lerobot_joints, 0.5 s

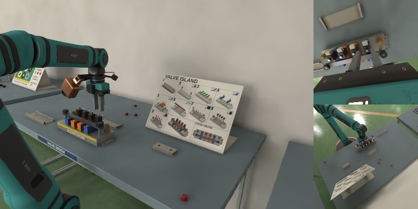R joints -8 -26 125 0 81 -157, 386 44 134, 0 0 -100, -26 -96 0, 30. Camera -385 -568 469, 88 37 -31, 40 -92 4
{"j1.pos": -7.7, "j2.pos": -26.1, "j3.pos": 124.6, "j4.pos": 0.0, "j5.pos": 81.4, "j6.pos": -157.0, "grip.pos": 27}

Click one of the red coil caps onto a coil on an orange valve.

{"j1.pos": -7.0, "j2.pos": -13.2, "j3.pos": 114.6, "j4.pos": 0.0, "j5.pos": 78.7, "j6.pos": -114.0, "grip.pos": 30}
